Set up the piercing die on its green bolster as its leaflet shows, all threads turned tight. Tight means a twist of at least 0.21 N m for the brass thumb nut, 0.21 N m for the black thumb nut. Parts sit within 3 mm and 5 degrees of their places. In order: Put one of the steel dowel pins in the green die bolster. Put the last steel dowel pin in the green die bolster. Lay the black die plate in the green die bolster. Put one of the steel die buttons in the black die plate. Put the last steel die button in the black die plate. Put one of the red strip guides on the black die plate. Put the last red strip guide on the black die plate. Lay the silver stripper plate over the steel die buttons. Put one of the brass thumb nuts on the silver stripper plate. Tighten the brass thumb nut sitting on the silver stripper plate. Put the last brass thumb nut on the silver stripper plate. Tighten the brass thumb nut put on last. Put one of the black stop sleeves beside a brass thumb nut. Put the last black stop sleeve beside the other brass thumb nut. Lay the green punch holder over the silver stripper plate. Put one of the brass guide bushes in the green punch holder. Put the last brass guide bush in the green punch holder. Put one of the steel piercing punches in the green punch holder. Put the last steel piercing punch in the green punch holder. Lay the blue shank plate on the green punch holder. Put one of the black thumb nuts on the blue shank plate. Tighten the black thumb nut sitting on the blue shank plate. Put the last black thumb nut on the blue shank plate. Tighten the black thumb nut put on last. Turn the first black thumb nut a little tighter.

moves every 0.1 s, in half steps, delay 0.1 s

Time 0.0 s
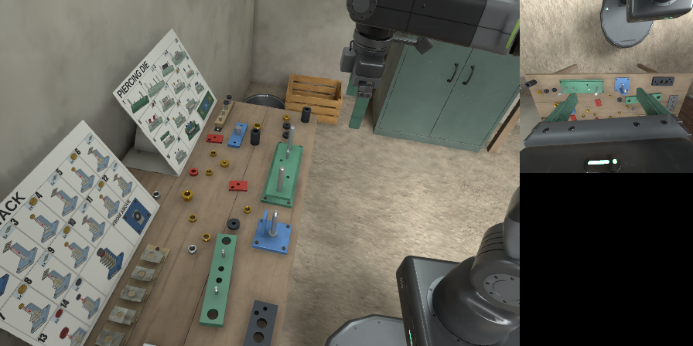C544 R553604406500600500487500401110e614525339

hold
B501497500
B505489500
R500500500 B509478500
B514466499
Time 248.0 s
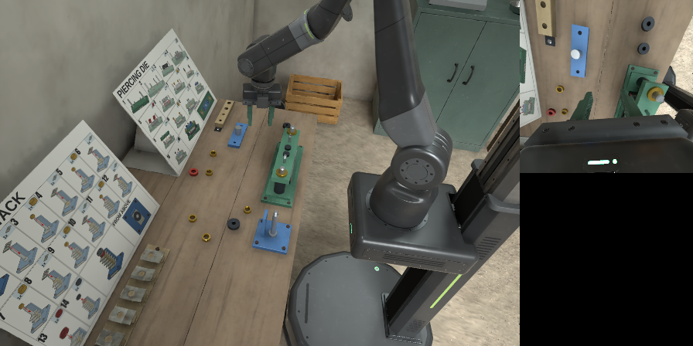C544 R508667475501600500600499506050e551541433

R441534564501526502500
R449540554501524502500
R466538536501516502500
R484534515503508501500
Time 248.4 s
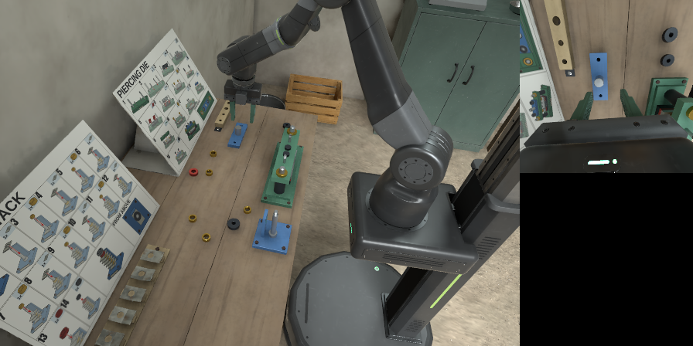C544 R493676491500600499599500484050e540553443

R497522502
R499510498
hold
R502498499
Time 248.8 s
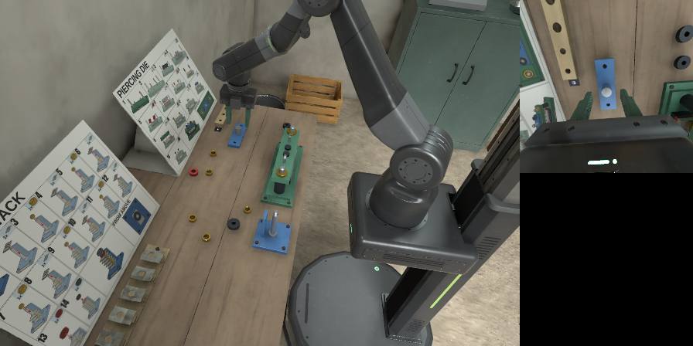C544 R491682493500600500598500480050e536557446

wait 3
R502496496
hold
R503498498
hold
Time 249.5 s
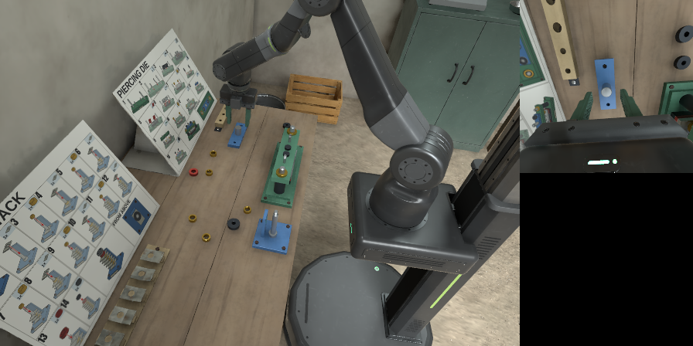C544 R491681493500600501598500480050e536557445

hold
R501506497
R501514497498500501500
R501526497
R502534499
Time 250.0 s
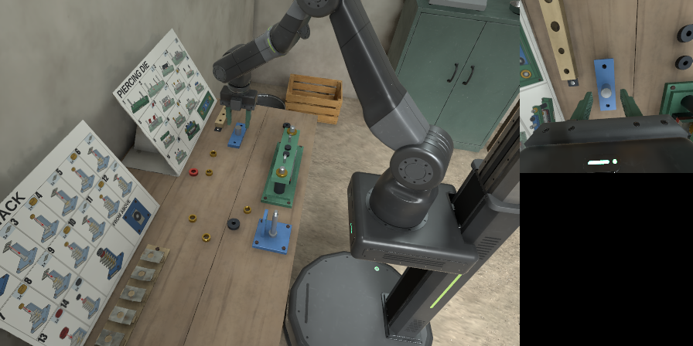C544 R491683493500600500598500480050e535558446

R503538498
R502538499
R501528497
R501518497
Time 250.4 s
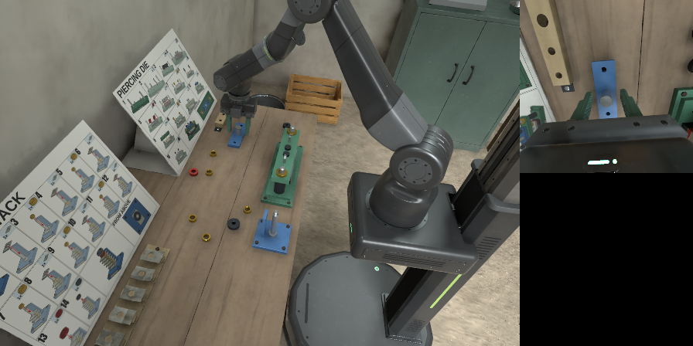C544 R491691493500600500598500480050e532562448

R502508499
hold
hold
R502498496500502500479
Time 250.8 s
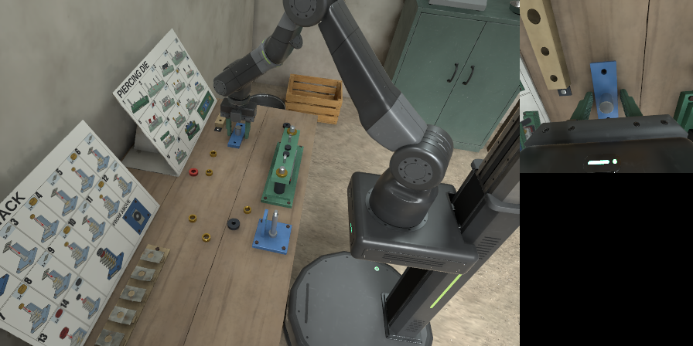C544 R491694493500600500598500480050e531564449

hold
hold
hold
R502496499
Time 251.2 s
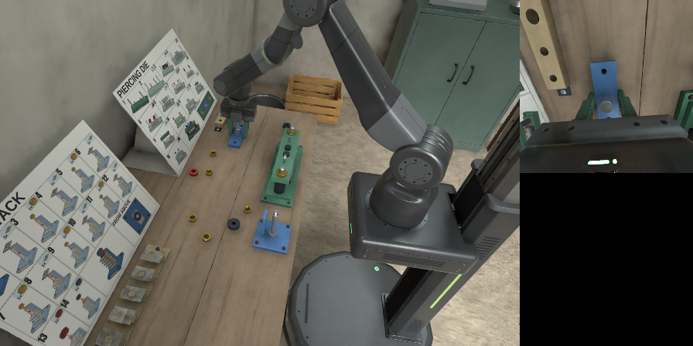C544 R491694493500600500598500479040e531564449

R502492499
R502482496
R510458486
R522438474
R539426457
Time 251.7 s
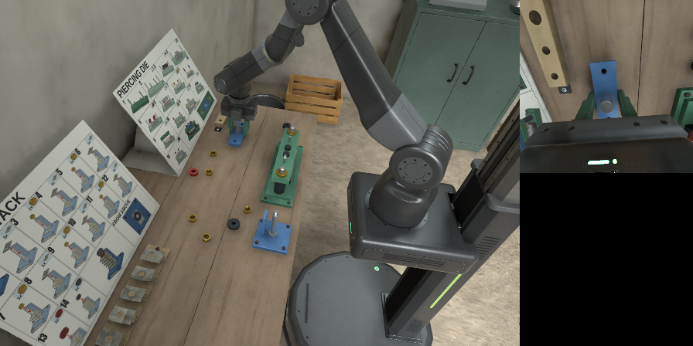C544 R492691492500600499598500479040e533561448

R551430442
R555432434
R557434433
R557434433
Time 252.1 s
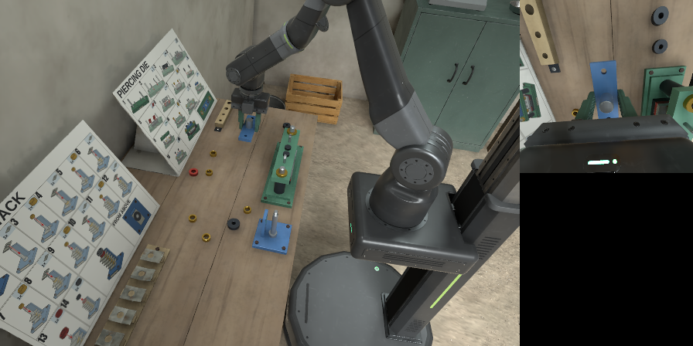C544 R502677481500600500598500479040e544547438

R557434433500500500500
R557434433
R558436435
R558442435
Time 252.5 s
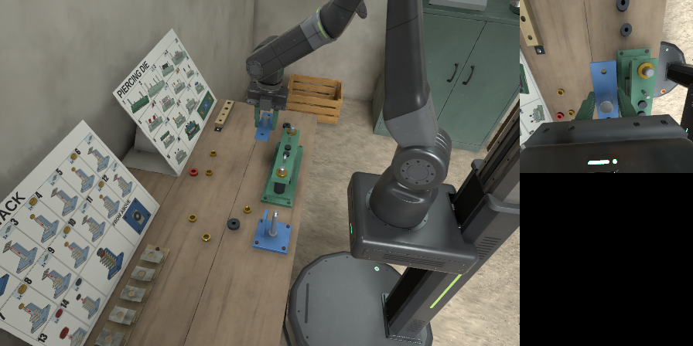C544 R512665468499600500598501480040e560535425

R555456437
R549490443
R543524452
R526536470
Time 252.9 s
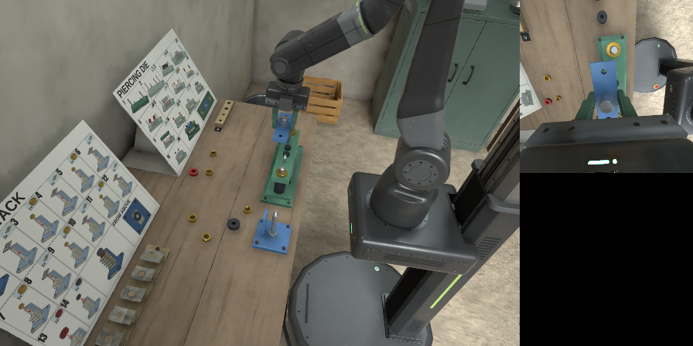C544 R524655455499600500598501479040e576529416

R510532486
R502516496
hold
R502496499
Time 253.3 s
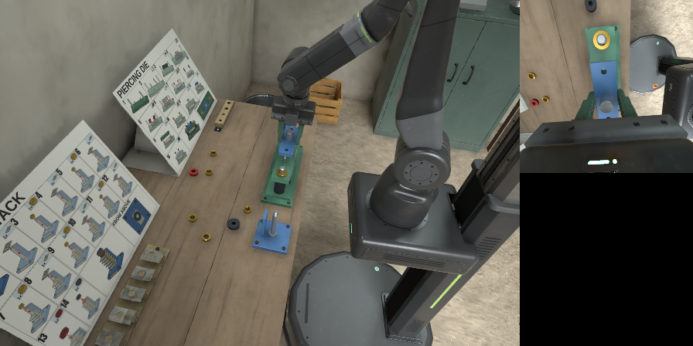C544 R529663449500600500598500479040e573529416

hold
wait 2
R500496500
hold
R500498500
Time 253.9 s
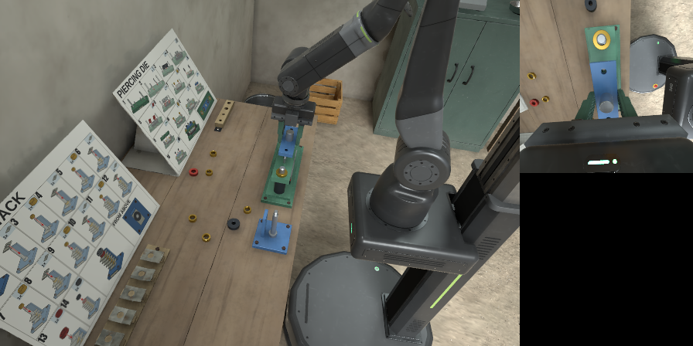C544 R529663449500600500598500479040e573530416

hold
hold
hold
R502498499
R502500499502502499500
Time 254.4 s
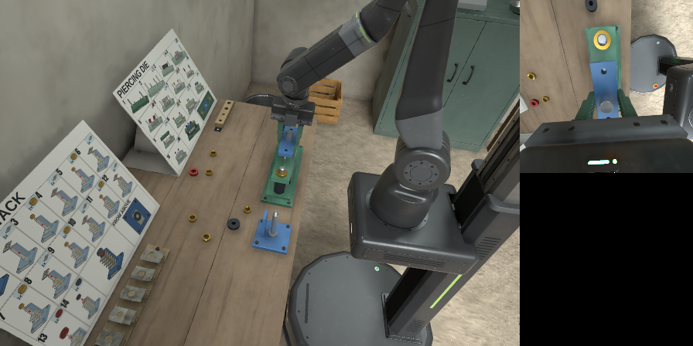C544 R529663449500600500598500479040e572530416

R502504499
R500506500
R501508502
R502508499
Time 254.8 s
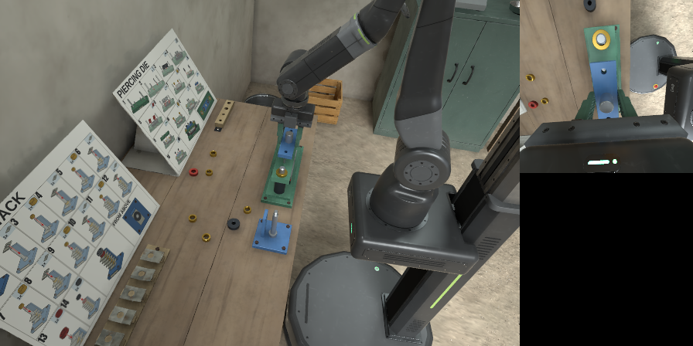C544 R529664449500600501598500479040e571530416

R502506499
R502506499
R502506499
R502506499
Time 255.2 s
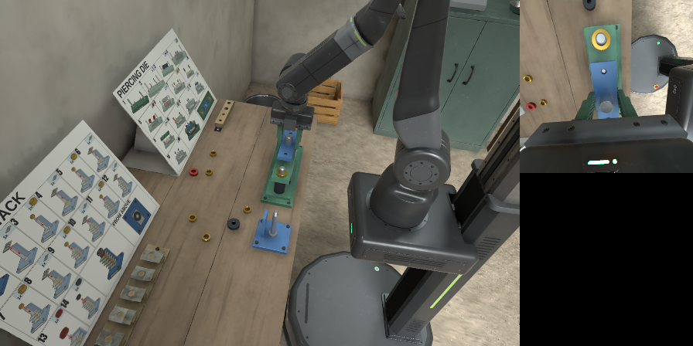C544 R529667450500600501598500479040e568531417

R502506499
R502506499
R500506500
hold
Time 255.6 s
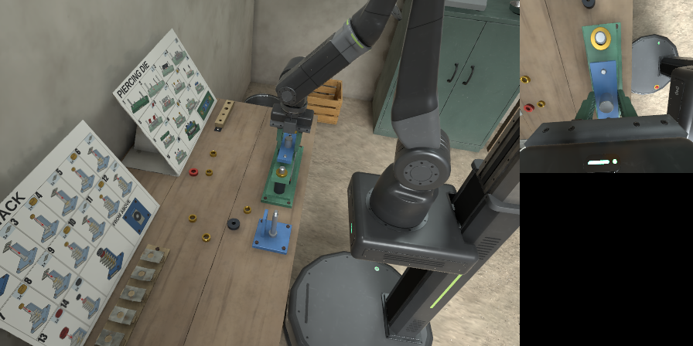C544 R529669450500600501598500479040e566532418

hold
R502500499501500502510
R502500499501500502507
hold
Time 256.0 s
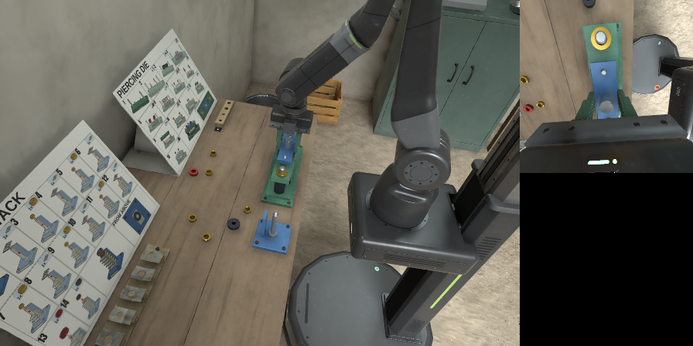C544 R529670450500600501598500479040e566532418

hold
R500496500
R500480500
R502462499
